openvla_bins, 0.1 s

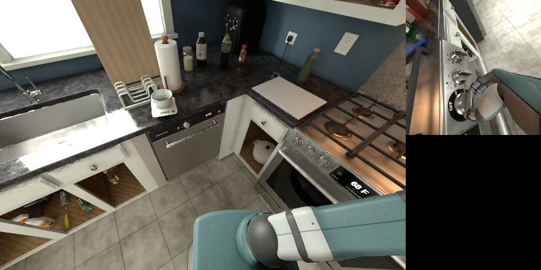R 758 363 558, 75 -19 63, 18 98 8, 32, tips 7 20 124, 25 67 125, 6 66 124. Base. Head 0 50. Camera 1539, 0 -64 -77

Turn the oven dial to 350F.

128 129 129 145 136 143 45 129 128 129 128 128 128 128 128 128 128 128 128 128 128
